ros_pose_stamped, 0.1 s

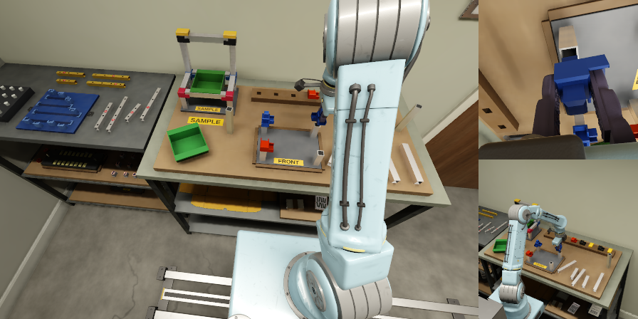R 558 -23 143, 0 0 -100, -100 -3 0, 25. Base. Camera 9 192 659, 54 6 -84, 10 -99 0
pose: {position: {x: 0.5576, y: -0.0233, z: 0.1432}, orientation: {x: -0.719, y: 0.695, z: -0.001, w: 0.001}}
gripper: {position: 0.0255}
base: {forward: 0.0000, left: 0.0000, turn_left: 0.000}

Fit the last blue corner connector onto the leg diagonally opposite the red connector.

pose: {position: {x: 0.5577, y: -0.0236, z: 0.1395}, orientation: {x: -0.710, y: 0.704, z: -0.001, w: 0.001}}
gripper: {position: 0.0175}
base: {forward: 0.0000, left: -0.0002, turn_left: 0.000}
